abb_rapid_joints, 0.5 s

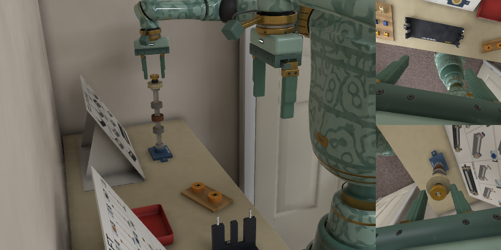R joints 100 57 -90 74 131 -117 156, 528 -432 293, -2 0 -100, 99 -16 -2, 45. L joints 123 57 -94 108 156 -128 100, 420 278 419, 1 -1 -100, 1 -100 1, 110. Torso joints 365. Base. Camera 722 959 671, -20 -91 -37, -97 23 -4
T_ROB_R: MoveAbsJ [99.8,57.3,-89.6,74.5,130.7,-117.2,155.9], vmax, fine, tool0;
T_ROB_R: g_MoveTo 45.4;
T_ROB_L: MoveAbsJ [123.0,56.7,-94.1,108.2,156.3,-128.4,99.8], vmax, fine, tool0;
T_ROB_L: g_MoveTo 110.0;
Set_torso [365.1];
Set_base [0.0,0.0,0.0];

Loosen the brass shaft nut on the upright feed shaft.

T_ROB_R: g_MoveTo 16.4;
Set_base [0.1,0.2,0.0];
